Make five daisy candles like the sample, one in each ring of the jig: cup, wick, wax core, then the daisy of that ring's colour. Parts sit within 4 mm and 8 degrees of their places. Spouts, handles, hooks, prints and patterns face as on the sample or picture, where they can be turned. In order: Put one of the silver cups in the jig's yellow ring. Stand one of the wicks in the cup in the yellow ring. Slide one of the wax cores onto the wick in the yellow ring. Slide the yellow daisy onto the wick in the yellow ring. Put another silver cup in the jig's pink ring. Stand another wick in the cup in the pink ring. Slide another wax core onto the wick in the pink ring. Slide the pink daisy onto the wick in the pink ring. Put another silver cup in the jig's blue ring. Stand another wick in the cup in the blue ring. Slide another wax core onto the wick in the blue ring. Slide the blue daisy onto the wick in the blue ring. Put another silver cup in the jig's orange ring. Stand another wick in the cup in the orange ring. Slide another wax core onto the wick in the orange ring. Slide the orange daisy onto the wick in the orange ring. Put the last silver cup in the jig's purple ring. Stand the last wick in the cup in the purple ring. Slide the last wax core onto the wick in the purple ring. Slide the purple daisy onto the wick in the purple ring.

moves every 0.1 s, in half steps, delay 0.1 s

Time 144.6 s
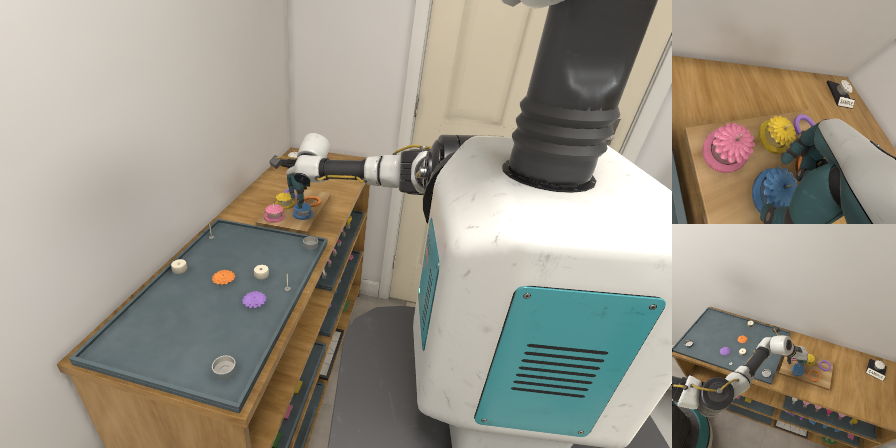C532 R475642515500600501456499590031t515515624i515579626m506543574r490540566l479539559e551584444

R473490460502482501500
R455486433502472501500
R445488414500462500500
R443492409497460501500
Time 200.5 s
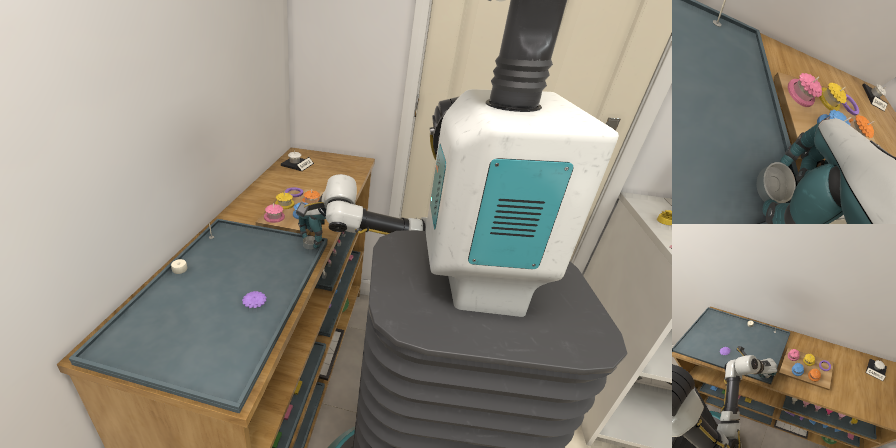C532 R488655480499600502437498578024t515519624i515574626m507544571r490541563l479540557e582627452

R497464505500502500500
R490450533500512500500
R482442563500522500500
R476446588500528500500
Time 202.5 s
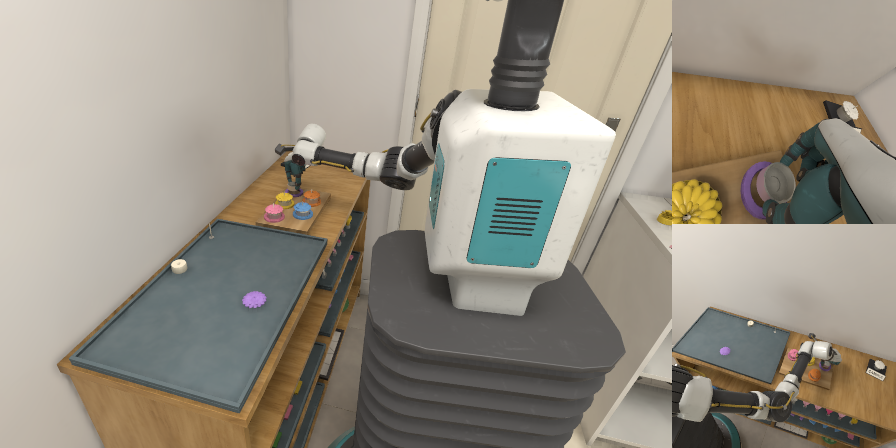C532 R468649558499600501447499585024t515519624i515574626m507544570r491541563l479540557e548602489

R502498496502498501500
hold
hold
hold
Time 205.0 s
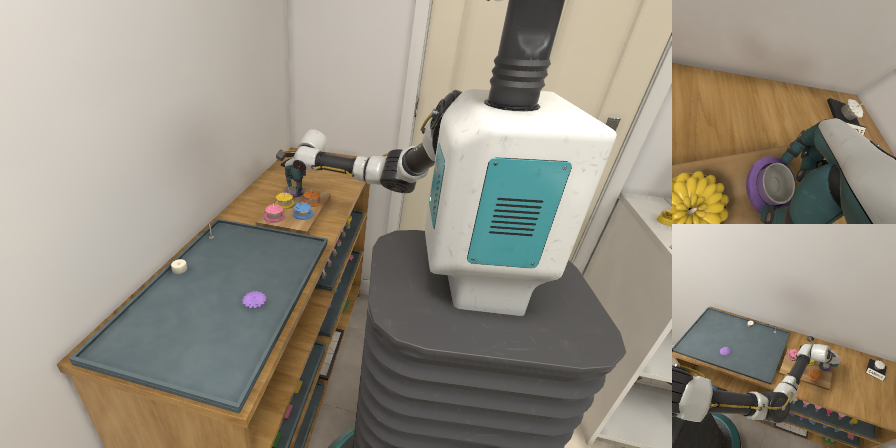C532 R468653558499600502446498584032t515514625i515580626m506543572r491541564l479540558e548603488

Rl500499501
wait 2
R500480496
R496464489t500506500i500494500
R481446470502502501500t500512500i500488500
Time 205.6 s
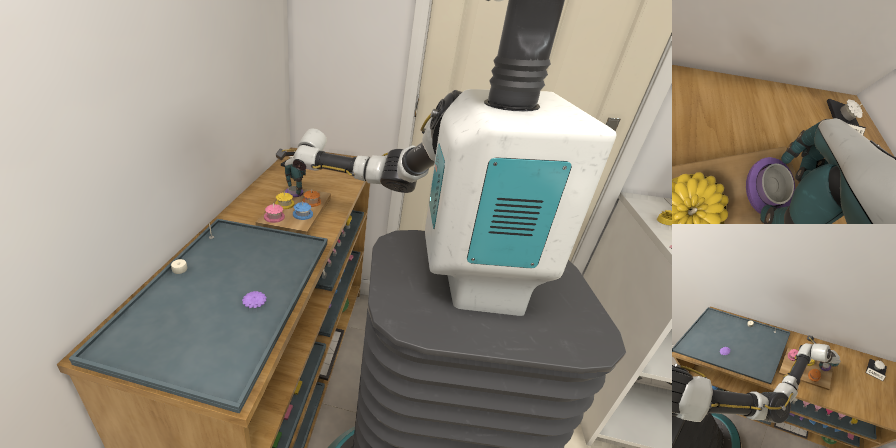C532 R468651558499600502446498584032t515514625i515580626m506543574r491541566l478539559e548603488

R466440447t500512500i500487500
R449442427502502501500t501511500i501487500
R441456417502504501500i500493500
R435478411t500504500i500495500
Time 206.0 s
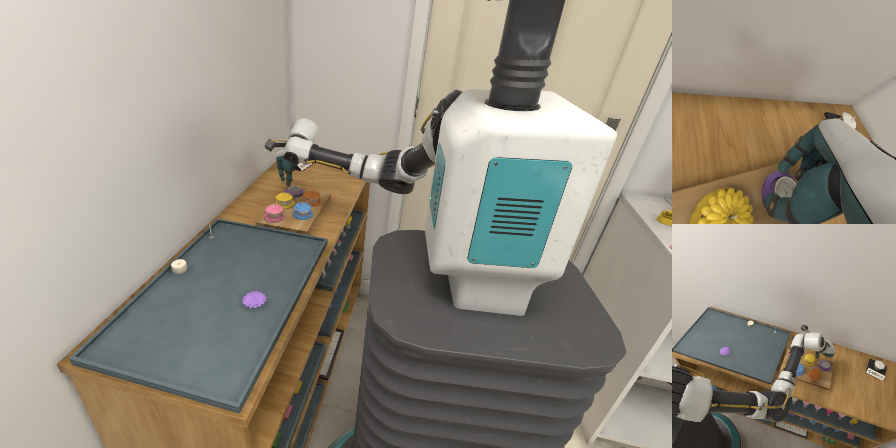C532 R462642549498600503447496585014t515526625i515566626m507543574r491541566l478539559e547604488

R434492409502504501500t500500499i500497499
R436500409t500505498i501494498m500500499r499500499
R436500409502504501500t500503500i500500499m499500500r499499500
R436500409502504501500i500502500
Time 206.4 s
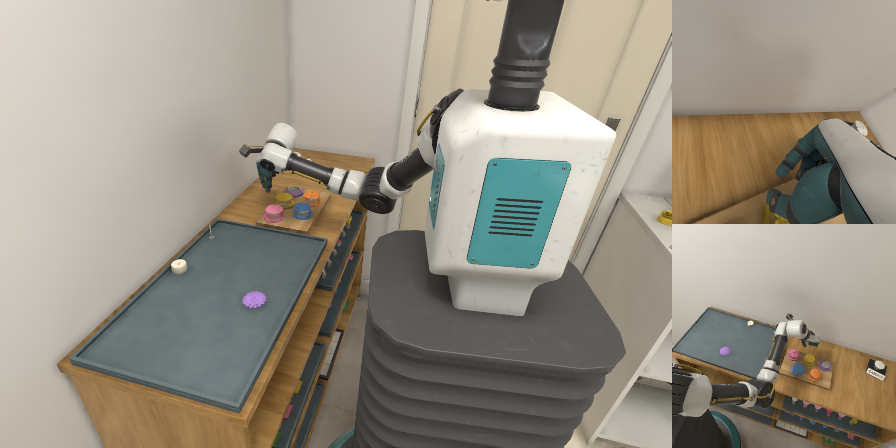C532 R447640529497600504450495586005t515531624i516559625m507543574r490541566l478539559e534612475

R435500407502504501500m500500501
R436502409502504501500
R436500409502504501500
R438500410504504502500
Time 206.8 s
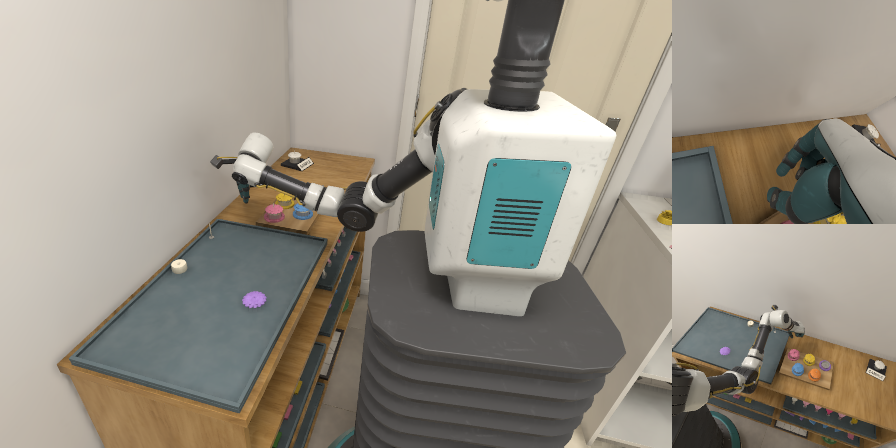C532 R433640510497600505452494588005t515532625i516561625m506544575r490540566l478539559e520615459

R438500410
R439502413502504501500
R443500418502504501500
R458500436
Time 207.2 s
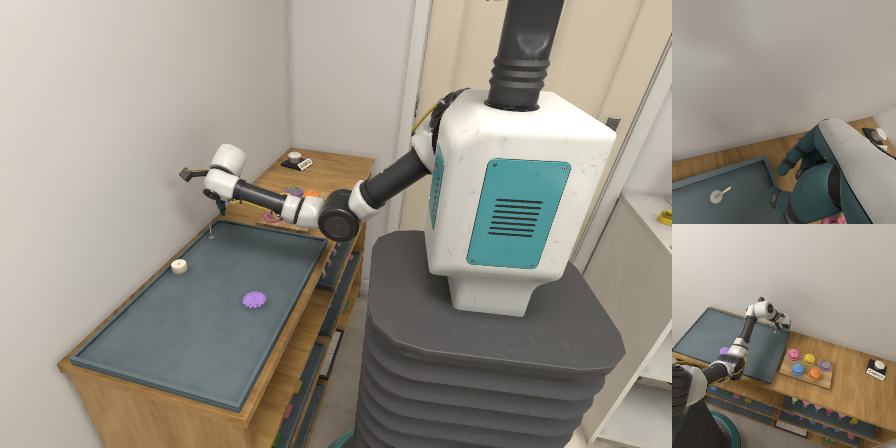C532 R420641493497600507455492589005t515532625i516561625m506544575r490540566l478539559e509613443

R473498460
R489496481
hold
hold
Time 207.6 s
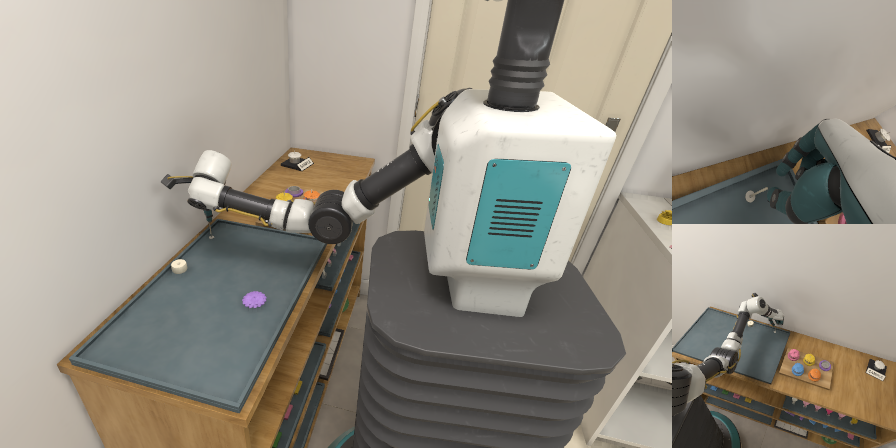C532 R415641485496600508455491589005t515532625i516561625m506544575r490540566l478539559e504610436

hold
hold
R501514498
R503532499
R503538499
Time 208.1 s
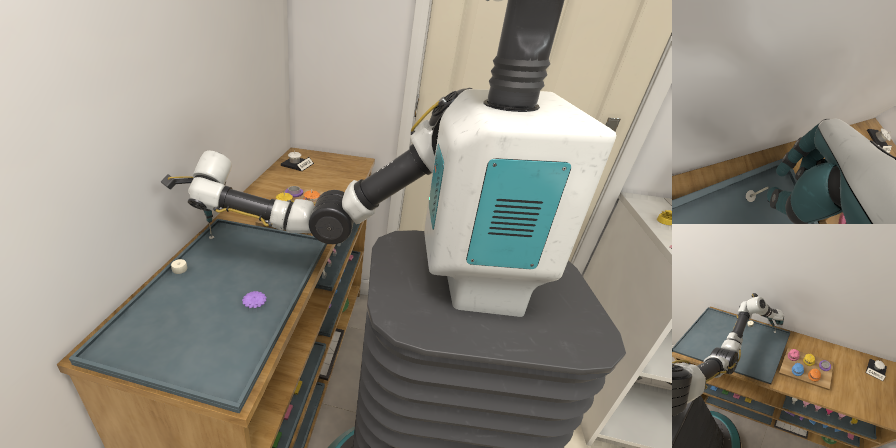C532 R415641485496600508455492589005t515532625i516561625m506544575r490540566l478539559e504610436

R503528499
R501516498
R502508496
hold
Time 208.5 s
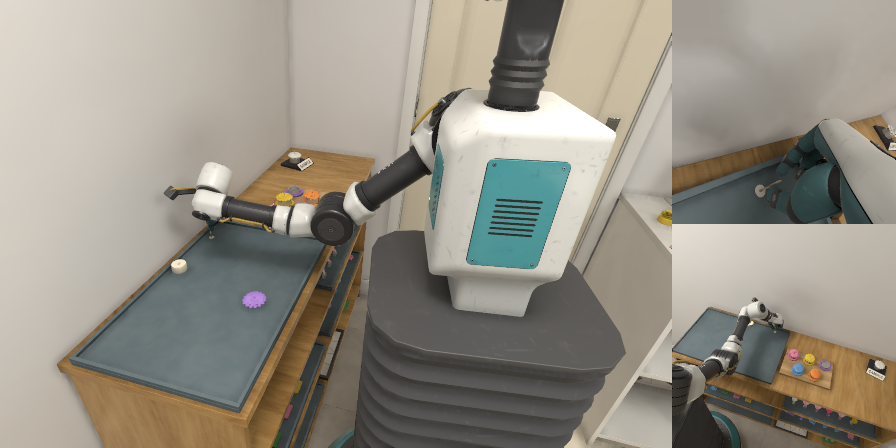C532 R416649486497600508455492589005t515532625i516561625m506544575r490540566l478539559e505611436

hold
hold
Rt500506500i500497501
hold
Rt500506500i500496500
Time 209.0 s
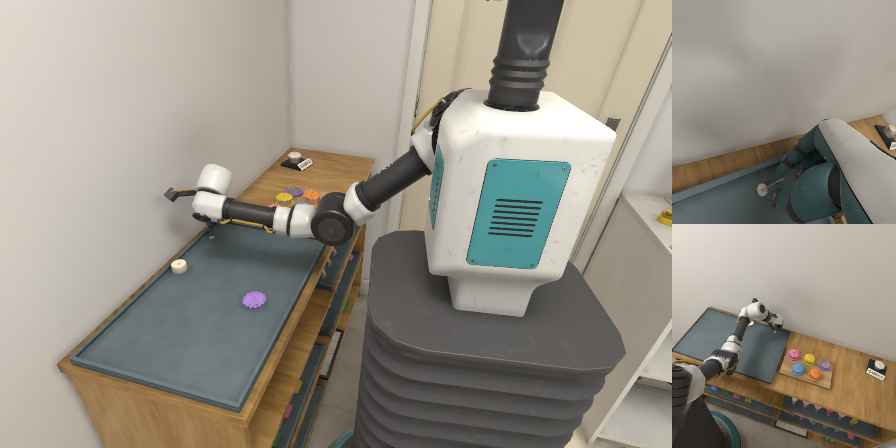C532 R415650485496600508455492589002t515535625i516560626m506543575r490540566l478539559e505611436

Rt500505500i501494500
Rt500505500i501494500
Ri501494500
R501490498t500503499i500497499m500500499
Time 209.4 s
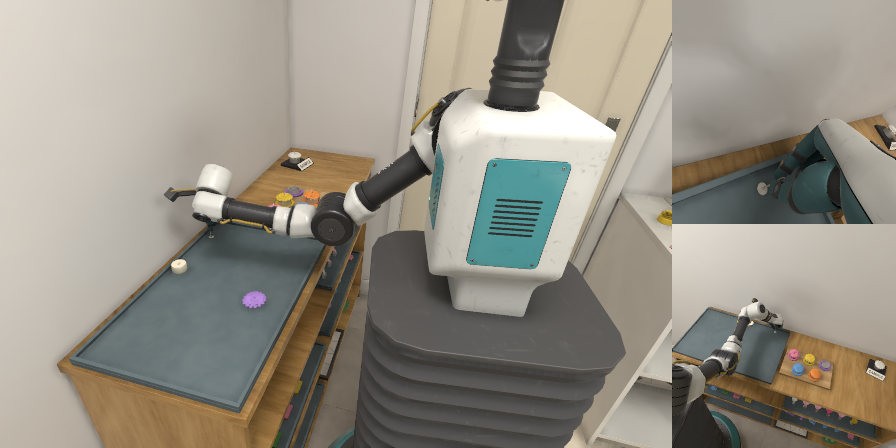C532 R415650485496600508455492589000t515540625i516555626m506543575r490540566l478539559e505611436

R501480498i500498499r500501499
R501476498i500499499m500500498l501500499
Ri500500499
R504492497r500500499
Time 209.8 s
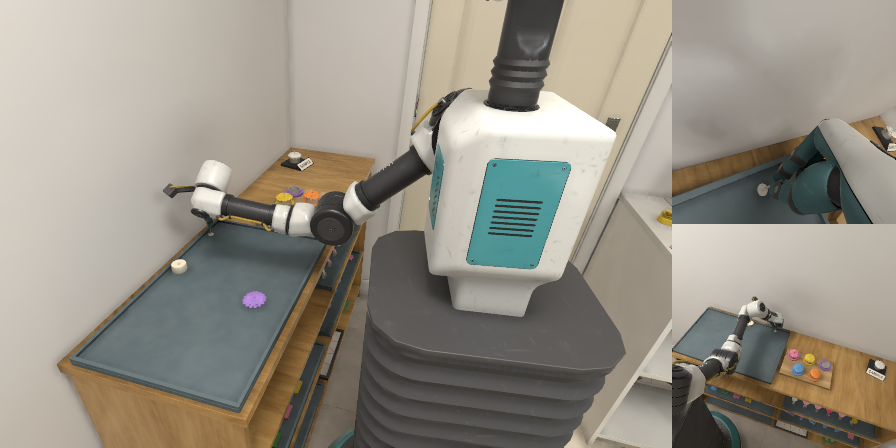C532 R415647485496600508455492589000t515539625i516553626m506544573r490540565l479539559e505611436

hold
hold
R506486505
R514472516
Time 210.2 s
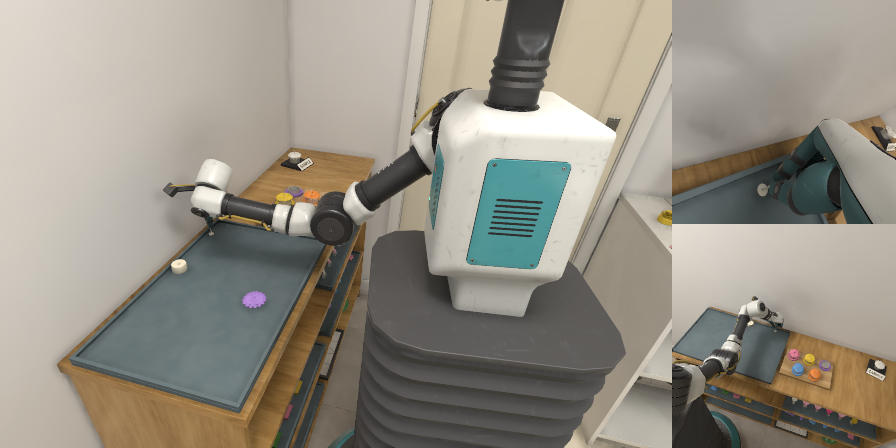C532 R416647485496600508455492589000t515539625i516552626m506543572r490540565l479539558e505611436

R531460540
R548454560
R559456574
R562460581
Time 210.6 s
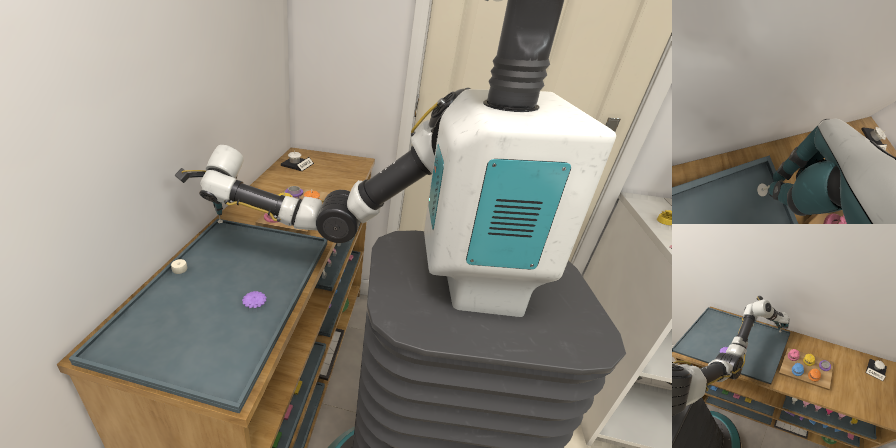C532 R422639495496600508455491589000t515539625i516552626m506543572r490540565l479539558e508612442

R565474584
R565484584
R565492584
R569494586
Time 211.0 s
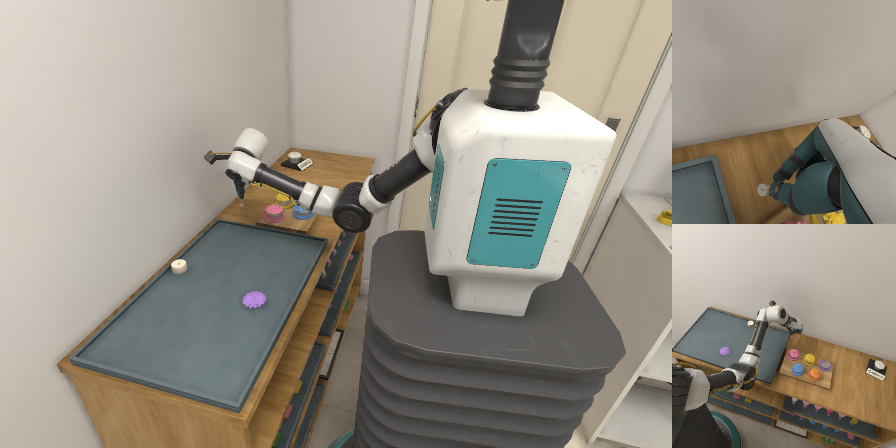C532 R435635512496600508455492589000t515539625i516552626m506543572r490540565l479539558e518614456

R567494585
R569494586
R567494585
R567496585497502501500
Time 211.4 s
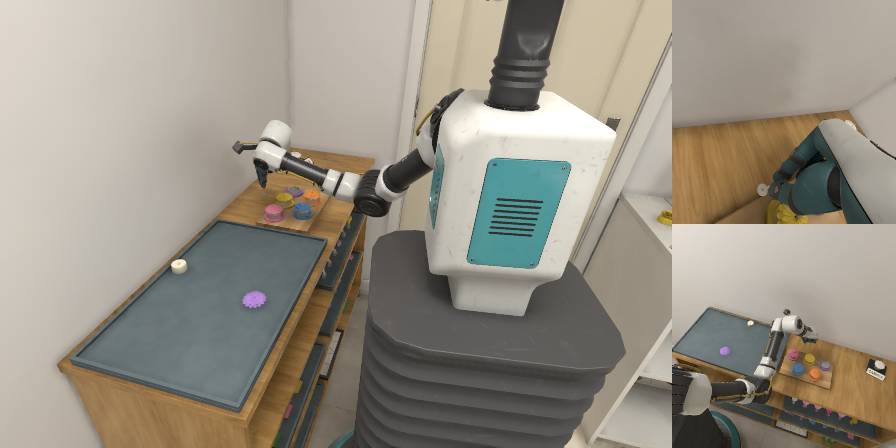C532 R448635531496600508455492589000t515539625i516552626m506543572r490540565l479539558e531612472

R566500587
R565506584
R561516578
R556522571
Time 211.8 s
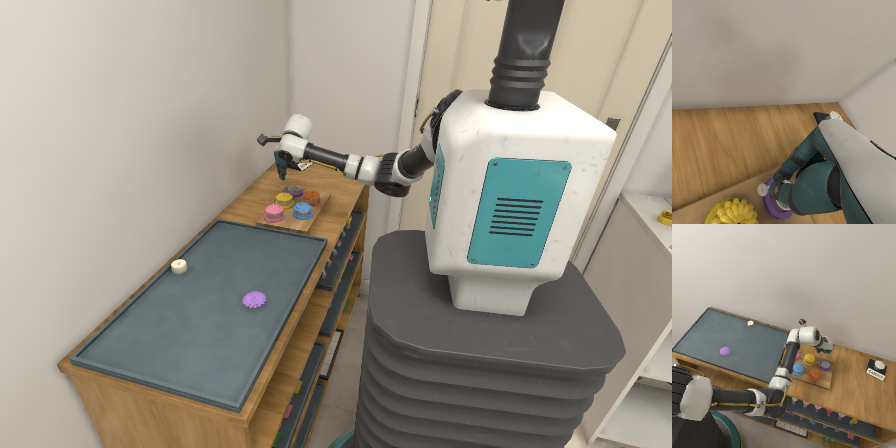C532 R459636546496600506456493589000t515539625i516552626m506543572r490540565l479539558e544605486

R542524550
R526520529
R511512510
hold
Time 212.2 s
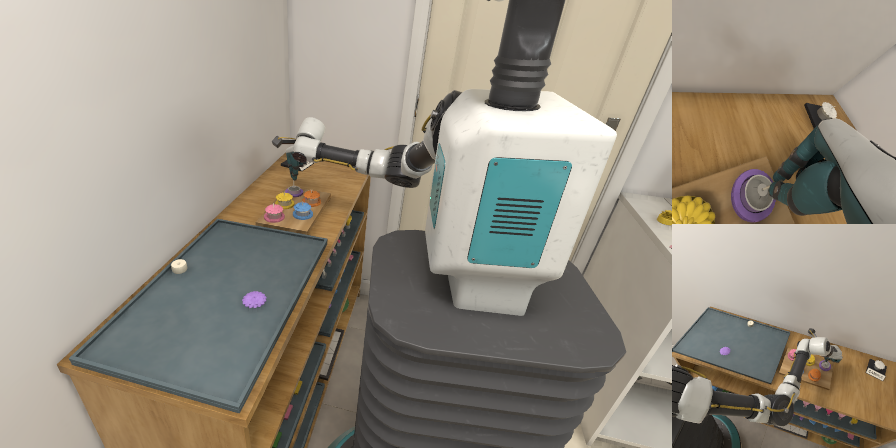C532 R468642558496600506456493589000t515539625i516552626m506543572r490540565l479539558e551601491

hold
hold
R500506496
R500514496
R500520496
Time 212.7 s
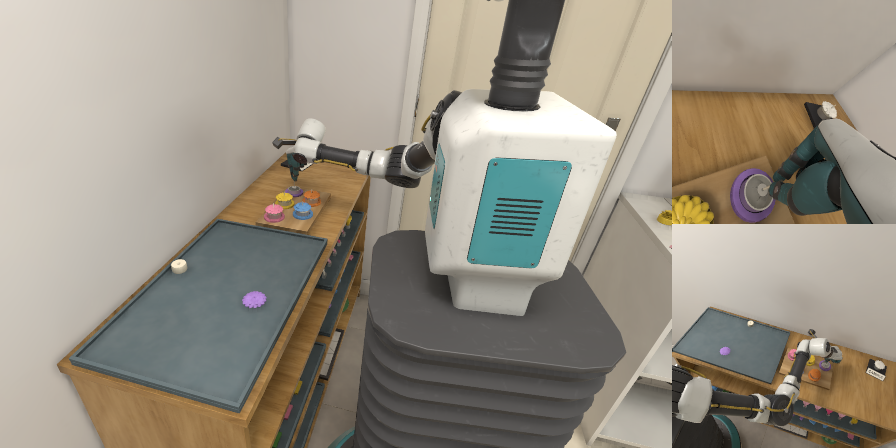C532 R468642558496600506456493589000t515539625i516552626m506543572r490540565l479539558e551601490

R501516498
R501510498
Rt501503499i500501500
R502498496t500501500
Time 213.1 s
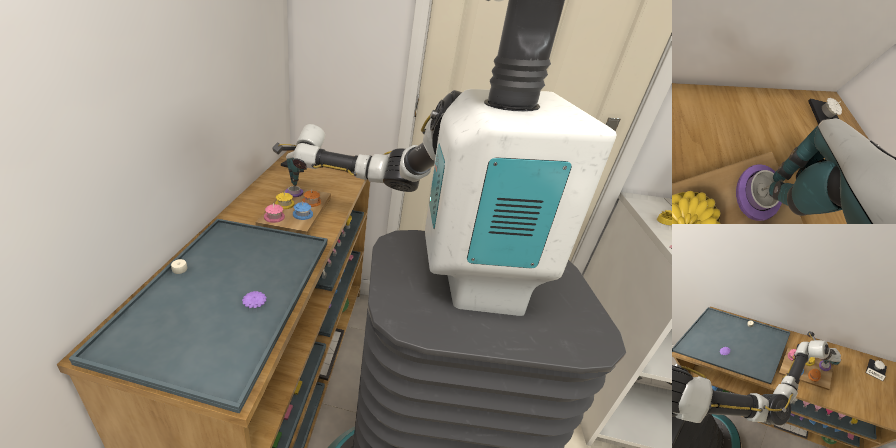C532 R468647558496600506456493589000t515539625i516552626m506543572r490540565l479539558e550603489

Rt500499500
Rt500497500i500504501
Rt500496499i499508501
Rt500493499i498516501m500500501r500500501l500500501
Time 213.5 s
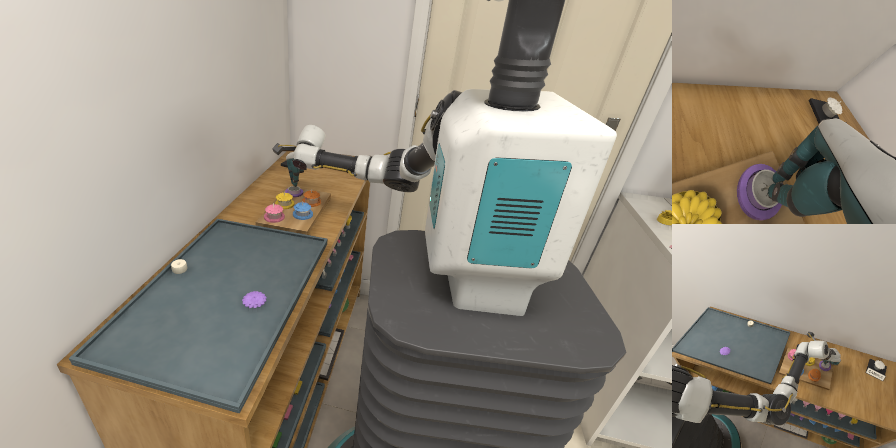C532 R468647558496600506456493589000t515536626i517552626m506543572r490540565l479539558e550603489

Rt500496499i498514501
Rt500499500i499504499
Rm500500501
Ri500496499
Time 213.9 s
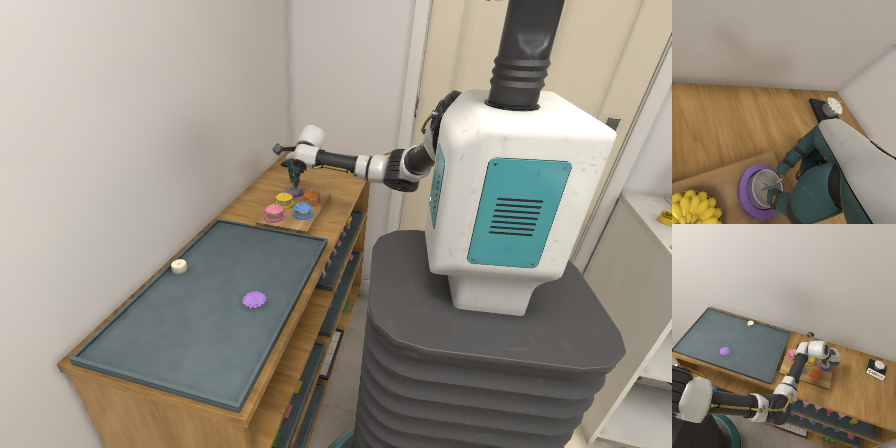C532 R468647558496600506456493589007t515531624i515565627m506544573r490540565l479539559e550603489

hold
hold
R501480498r500500501
R500460496t500496500i500505500
R496430489t500485500i500515500
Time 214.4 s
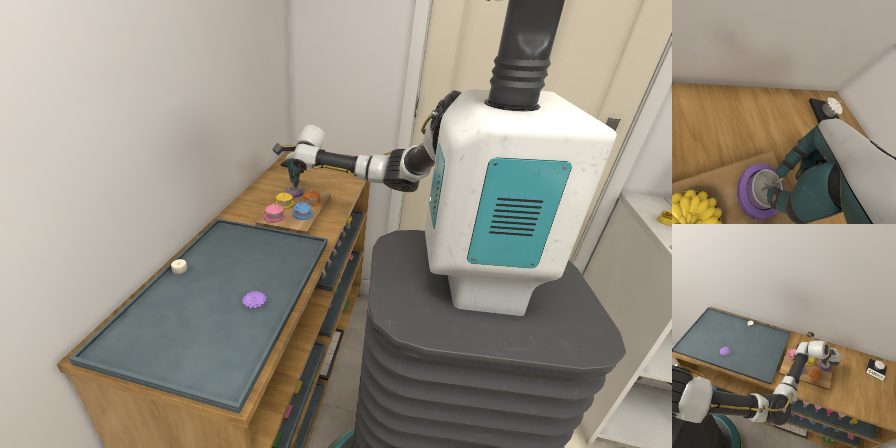C532 R468646558496600506456493589005t515532625i515561626m506543574r490540566l479539559e550603489

R489414477
R472438445
R452474413497500501500
R441502394
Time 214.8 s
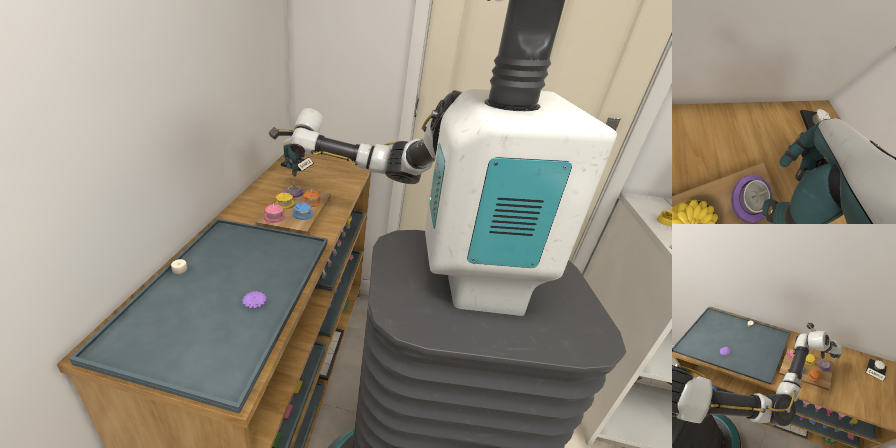C532 R465633553496600507456492589025t515519625i515575626m506544574r490540566l479539559e550599492

R439504391
R441506394
R443506395497498501500
R443506395
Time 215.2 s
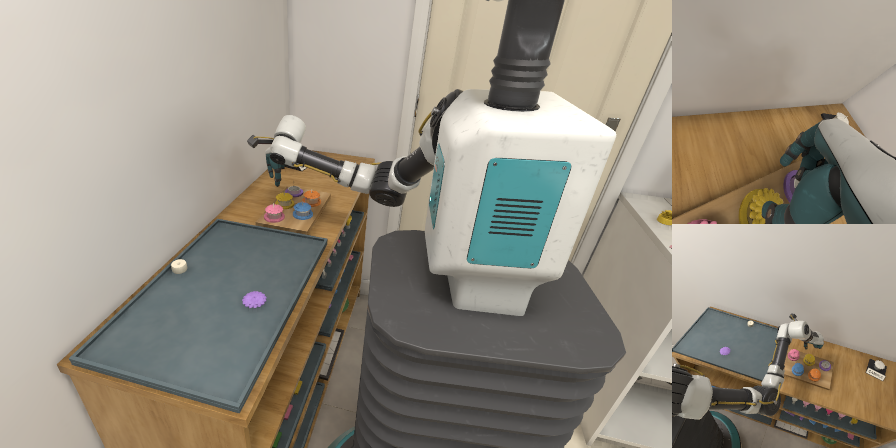C532 R454634532496600505456493590027t515518625i515576626m506544574r490540566l479539559e539611479

R443506395497500501500
R443506395497500501500
R441506394
R441506394499500502500
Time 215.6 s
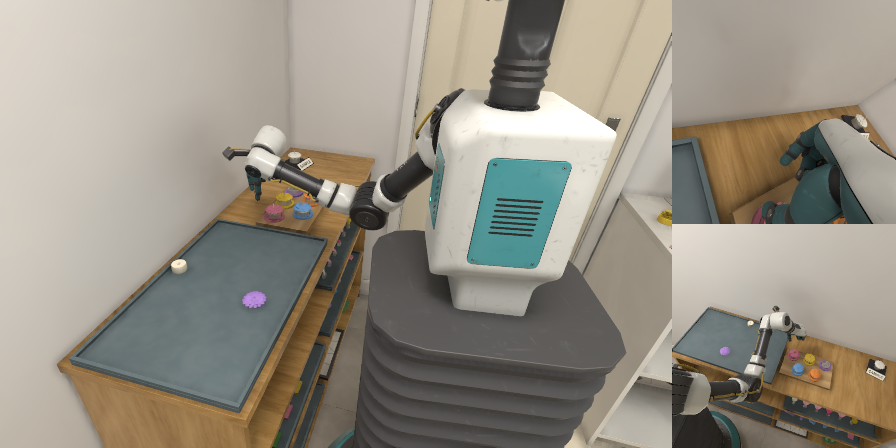C532 R442636511495600503456495589027t515518625i515576626m506544574r490540566l479539559e526617461

R441506394499500502500
R443506395497500501500
R443506395497500501500
R443504395
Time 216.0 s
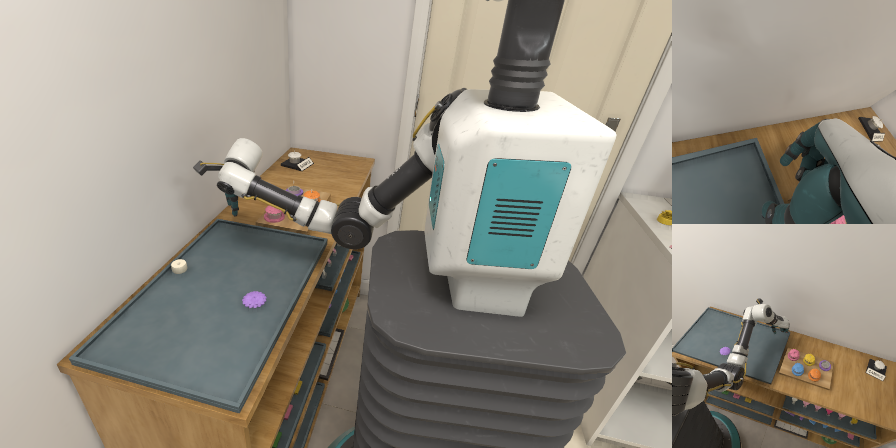C532 R430638489494600502456495589027t515518625i515576626m506544574r490540566l479539559e515618442

R443504395499498502500
R443504395496498503500
R445506396
R444506398
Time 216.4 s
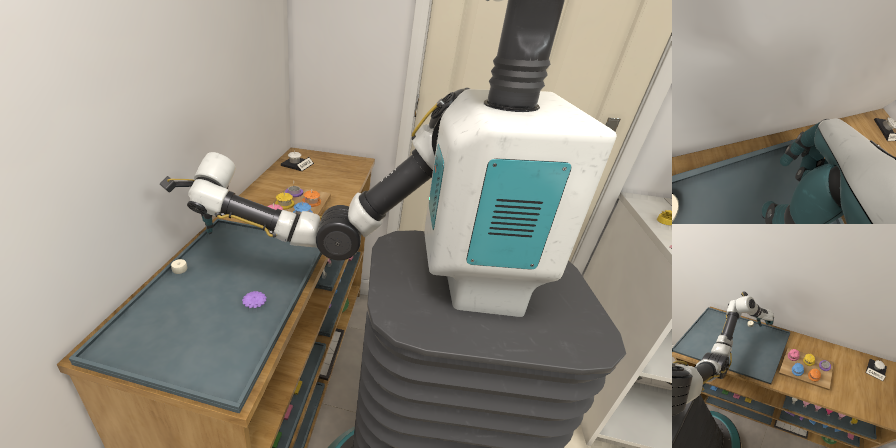C532 R418639468494600501455496589027t515518625i515576626m506544574r490540566l479539559e507614426

R448506407499500502500
R460502428
R478500455
R491498478
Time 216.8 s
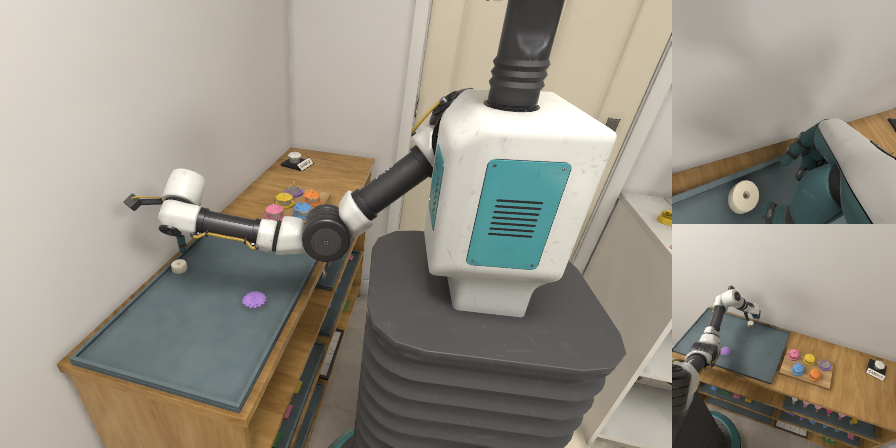C532 R407641450493600500455497589027t515518625i515576626m506544574r490540566l479539559e501607416

hold
hold
hold
R502520496
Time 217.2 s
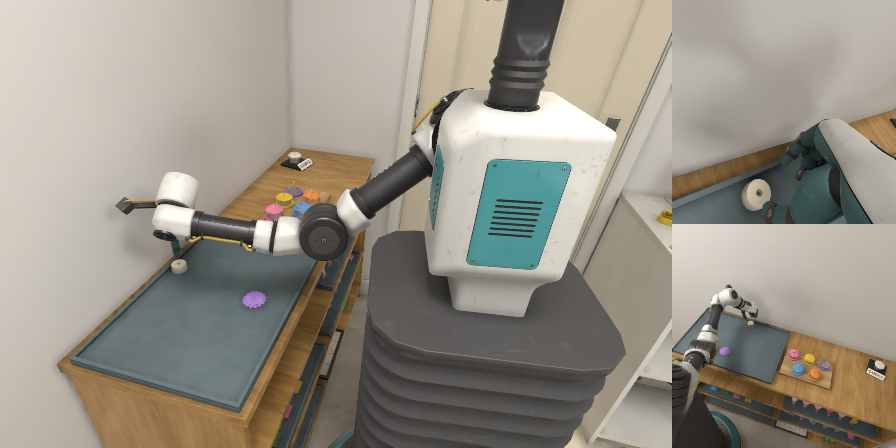C532 R406641447493600500455497589027t515518625i515576626m506544574r490540566l479539559e500606414

R502544496
R503558499498500499500
R502552501
R503538499
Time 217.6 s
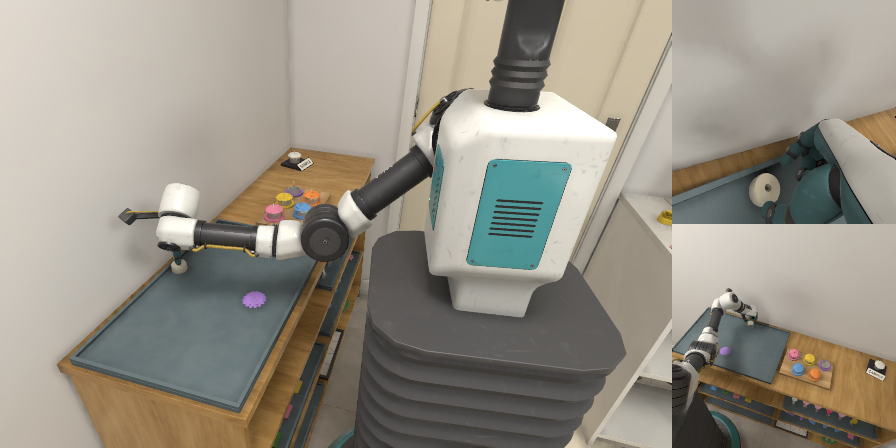C532 R406649447493600499455497589027t515518625i515576626m506544574r490540566l479539559e501607415

R504522497
R502508496
hold
R501496498
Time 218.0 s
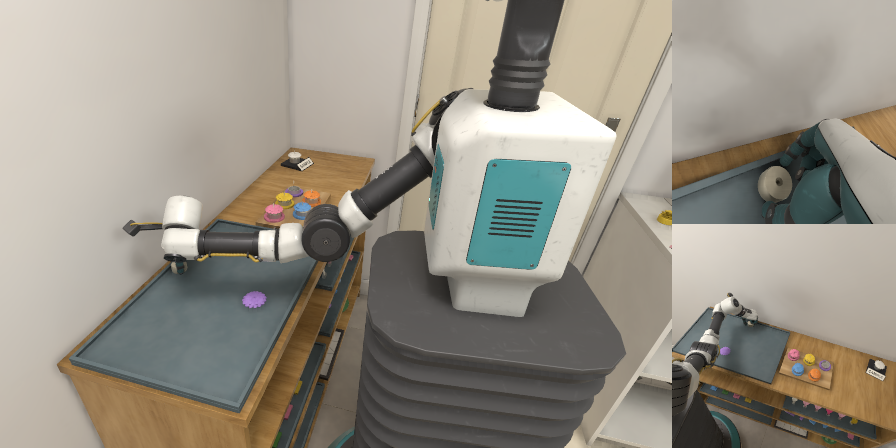C532 R406655447493600499455498589027t515518625i515576626m506544574r490540566l479539559e501607415

hold
hold
Rt500507500i500493500
hold
Rt500507500i500493500
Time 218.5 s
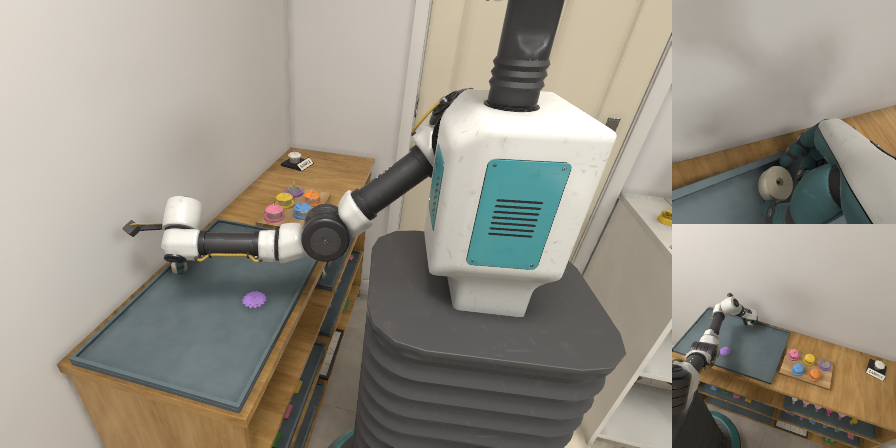C532 R406655447493600499455498589022t515521625i515573626m506544574r490540566l479539559e501607416

Rt500502499i500496499
Rt501506498i501492498m500500498r500500498l500500499
Rt501507498m500500497r500500497l501500497
Rm500500497
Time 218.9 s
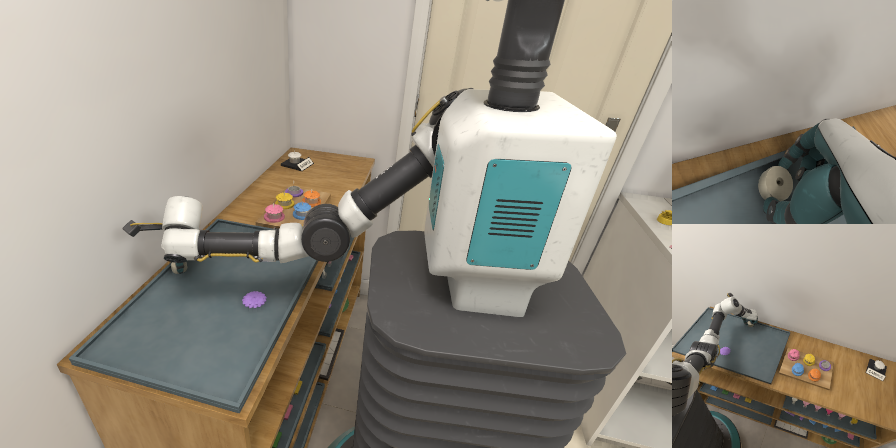C532 R406655447493600499455498589020t515522624i516570626m506544573r490540565l478539559e501607416

Ri500494499m500500497r500500497
Rm500500497r500500497l500500498
hold
Rm500500497r500501498l500501498
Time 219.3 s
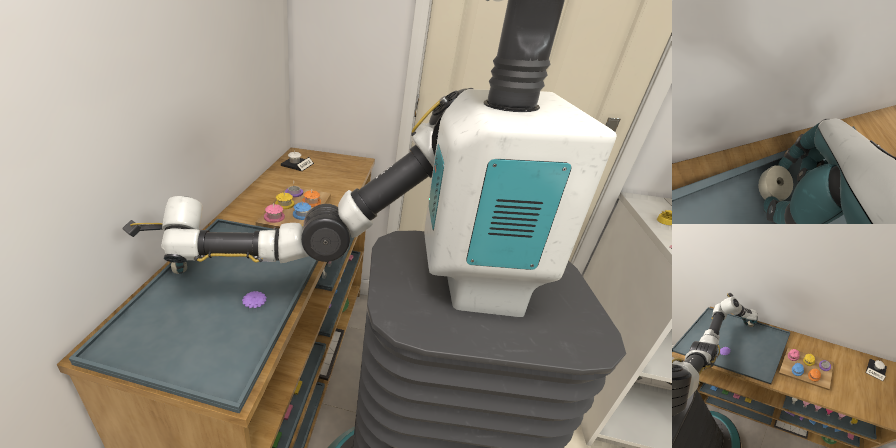C532 R406655447493600499455498589019t515522624i515570626m507544570r490540562l479539556e501607416

R503494499
R504480500
R508466506r500501498l500501499
R520452530500496500500
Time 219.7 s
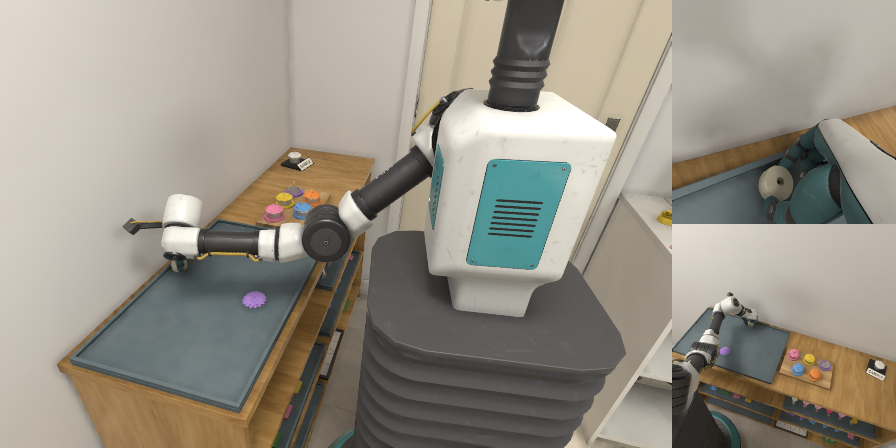C532 R406653447493600499455498589019t515522624i515570626m507544567r490541560l479540554e501607415

R536444558500492500500
R547444580500488500500
R552452589500488500500
R555468595501486498500
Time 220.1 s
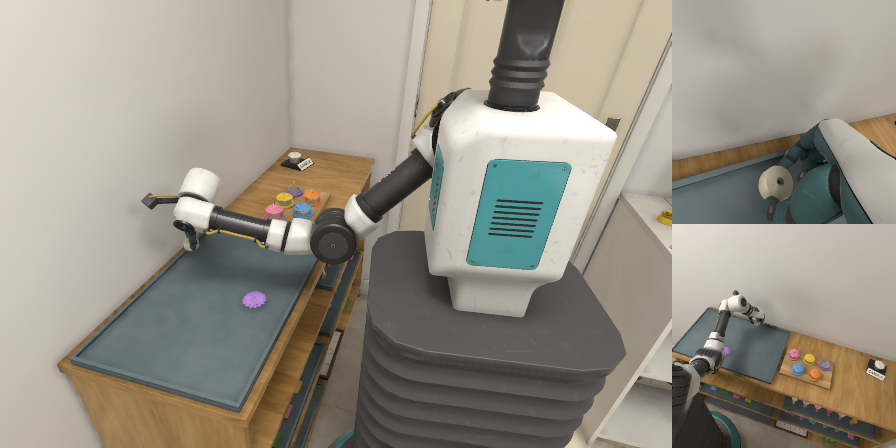C532 R413643460493600498450498586019t515522624i515570626m507544567r490542559l478541553e505612420

R555480595501486498500
R559488597502486501500
R559490597502488501500
R557492596500488500500
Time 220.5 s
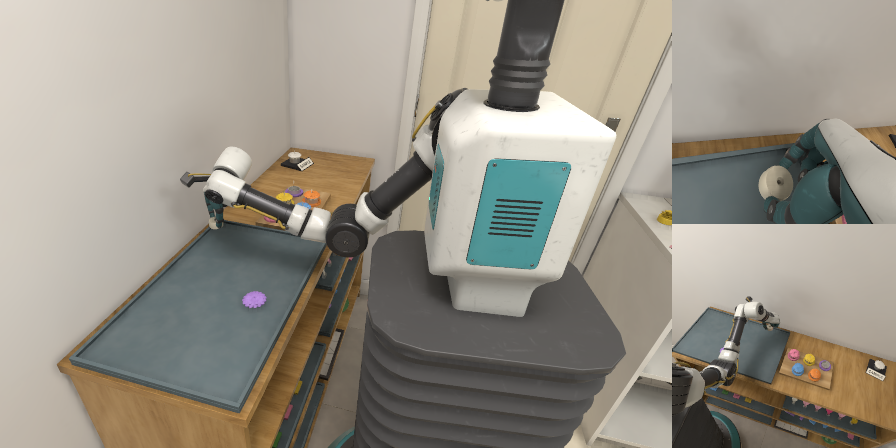C532 R424640480493600498442497581019t515522624i515570626m507544567r490542559l478541553e514618436

R558490599500486500500
R559490597500486500500
R559490597503486499500t500506499
R559490597502488501500
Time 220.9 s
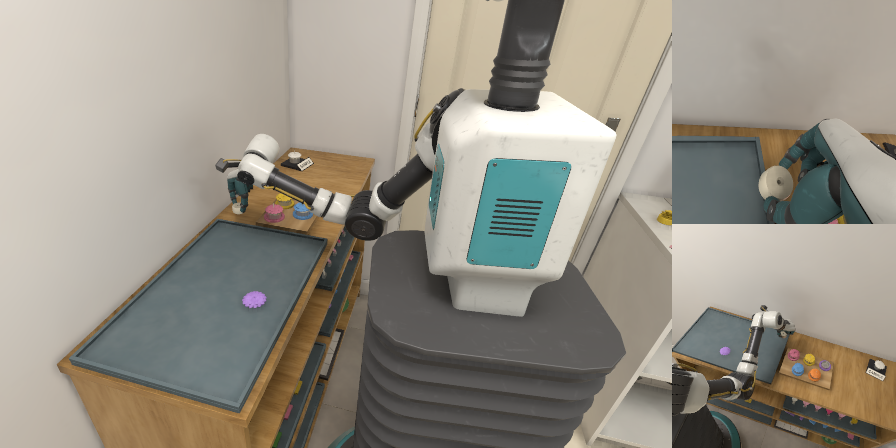C532 R436639500493600498434497575019t515522624i515570626m507544567r490542559l478541553e525619456

R559492597500488500500
R558492599500486500500
R558490599500486500500
R558490599502486501500
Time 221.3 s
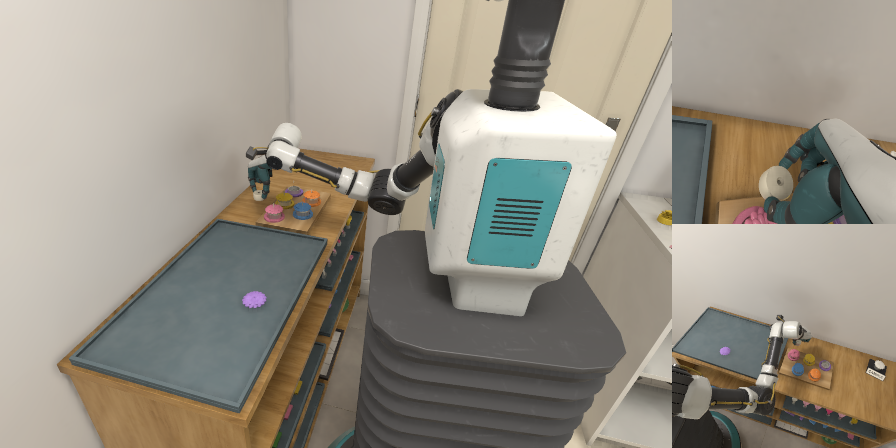C532 R447638521494600498427497569019t515522624i515570626m507544567r490542559l478541553e540613476

R559490597500488500500
R559492597500488500500
R559492597500486500500
R558494594502486501500
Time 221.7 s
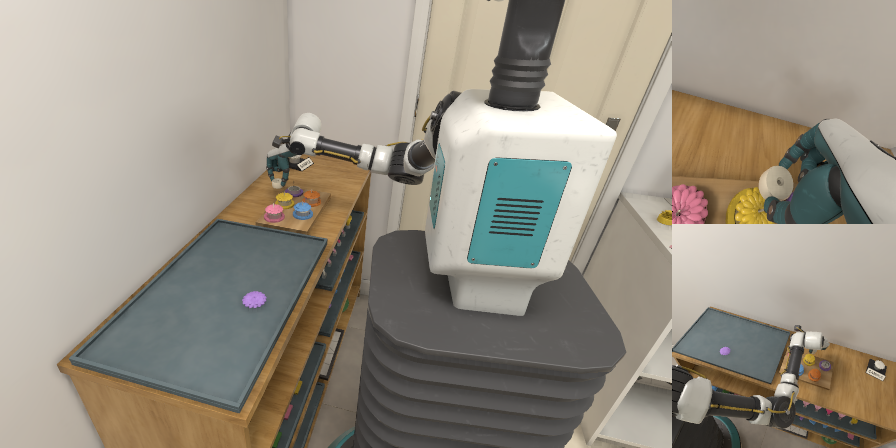C532 R458637541494600497421497562019t515522624i515570626m507544567r490542559l478541553e553599492

R553496587502488501500
R538504562502492501500
R522510536500496500500
R509508513500498500500
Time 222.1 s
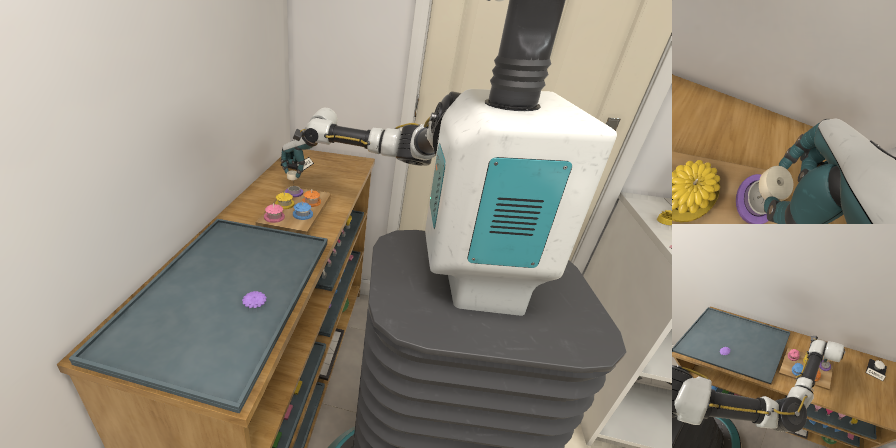C532 R467638557494600497417497555019t515522624i515570626m507544567r490542559l478541553e558589499

R504500502
hold
hold
hold
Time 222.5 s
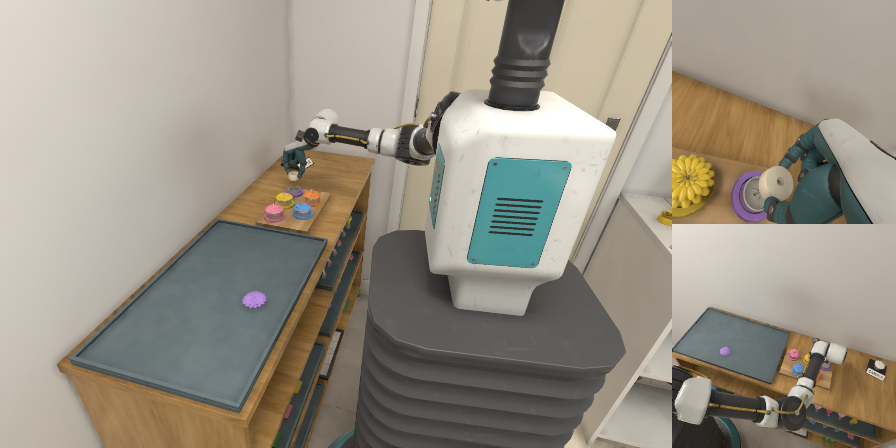C532 R468639558494600497417497555019t515522624i515570626m507544567r490542559l478541553e557589499

R502498496
R502502496
R502508496
R502514496
R502522496
